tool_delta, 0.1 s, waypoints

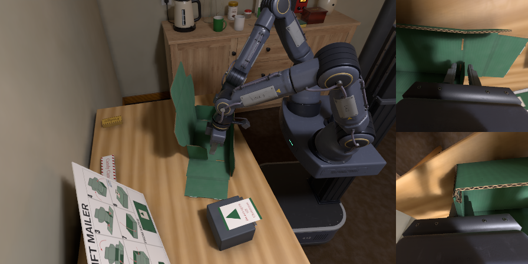R 77 729 889, -33 94 4, -12 1 -99, 8. L 51 683 641, -17 98 2, -12 0 -99, 27. Base. Camera 758, -1 68 73, 100 1 0

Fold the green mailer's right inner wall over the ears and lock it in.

R506500515499499500497 L519501455 B500500500
